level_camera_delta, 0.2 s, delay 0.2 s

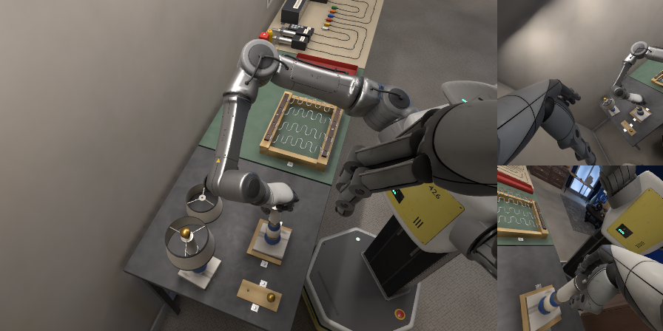R 72 873 462, 0 100 0, 94 0 34, 40, tips 14 23 134, 26 79 135, 7 79 135, -11 44 71. L 148 250 128, 0 100 -1, 89 0 -46, 104, tips 9 10 133, 25 -112 135, 6 -113 135, -11 -113 131. Base. Camera 1915, -1 82 58, 100 1 0

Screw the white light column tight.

R501499500502397501501t500500500i500500500m500500500r500500500 L501500499500500500500 B500500500
